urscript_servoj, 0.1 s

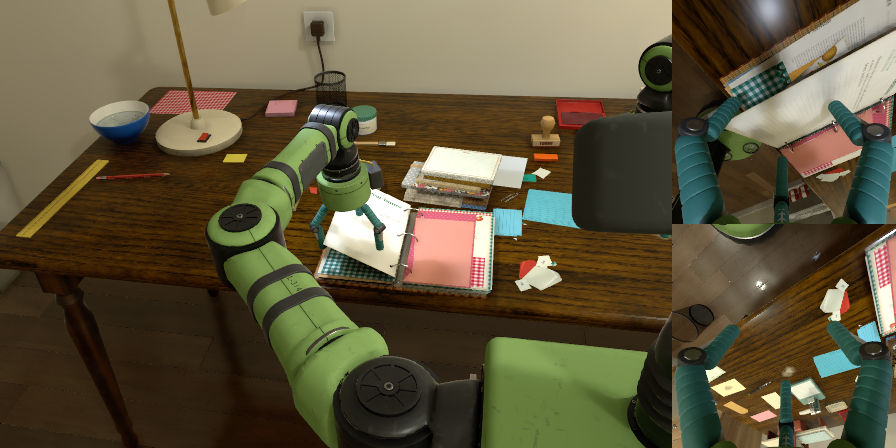R joints 103 16 -82 67 -83 105 -127, 545 -72 936, 0 0 -100, 0 100 0, 102. L joints 92 48 -87 64 91 -87 -74, 593 358 818, 12 -7 -99, 99 1 12, 102. Torso joints 560. Camera -276 153 1490, 78 21 -58, 21 -97 -7
servoj([1.7981, 0.2751, -1.4397, 1.1609, -1.4418, 1.8322, -2.2239]) # right
rq_move(0) # right
servoj([1.5986, 0.8451, -1.5208, 1.1134, 1.5929, -1.5113, -1.2963]) # left
rq_move(0) # left
set_torso([0.560])

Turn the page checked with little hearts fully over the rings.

servoj([1.5342, 0.8778, -1.5184, 1.1302, 1.5788, -1.4295, -1.3147]) # left
